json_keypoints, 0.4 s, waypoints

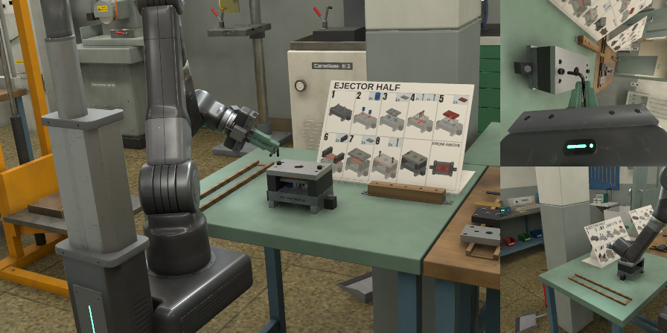R 433 -38 164, 30 -81 -50, 17 -47 87, 6. Base. Camera -932 -913 652, 78 54 -31, 55 -83 -8
{"arm": {"points": [396.8, 59.5, 223.9, 431.1, -31.8, 152.8, 435.5, -43.8, 174.9]}, "base": [0.0, 0.0, 0.000]}

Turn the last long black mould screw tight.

{"arm": {"points": [399.7, 60.0, 218.2, 432.0, -33.4, 149.5, 435.2, -42.9, 166.8]}, "base": [0.1, 0.1, 0.000]}
